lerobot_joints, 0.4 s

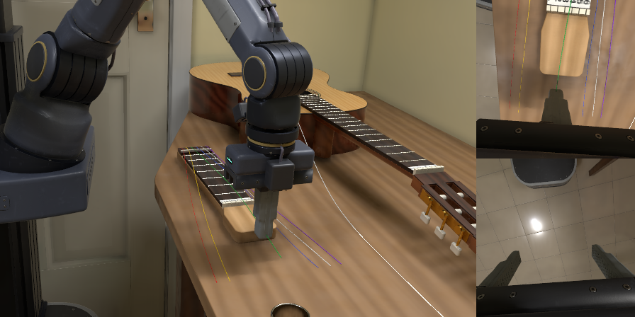R joints -38 38 7 67 -19 89 47, 442 57 1006, 0 0 -100, 0 100 0, 110. L joints 30 23 -8 93 -16 53 -19, 396 493 799, 0 0 -100, -18 98 0, 0. Torso joints 393. Camera 1082 314 1174, -91 18 -36, 17 98 6
{"right_j1.pos": -37.8, "right_j2.pos": 38.5, "right_j3.pos": 7.1, "right_j4.pos": 67.4, "right_j5.pos": -18.7, "right_j6.pos": 88.8, "right_j7.pos": 46.6, "right_grip.pos": 100, "left_j1.pos": 30.3, "left_j2.pos": 23.4, "left_j3.pos": -8.0, "left_j4.pos": 92.7, "left_j5.pos": -16.0, "left_j6.pos": 52.6, "left_j7.pos": -18.7, "left_grip.pos": 0, "t1.pos": 393.1}

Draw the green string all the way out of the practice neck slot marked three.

{"right_j1.pos": -37.8, "right_j2.pos": 38.5, "right_j3.pos": 7.0, "right_j4.pos": 67.4, "right_j5.pos": -18.7, "right_j6.pos": 88.8, "right_j7.pos": 46.6, "right_grip.pos": 100, "left_j1.pos": 27.9, "left_j2.pos": 20.2, "left_j3.pos": -7.2, "left_j4.pos": 93.8, "left_j5.pos": -16.9, "left_j6.pos": 55.6, "left_j7.pos": -18.7, "left_grip.pos": 0, "t1.pos": 393.0}
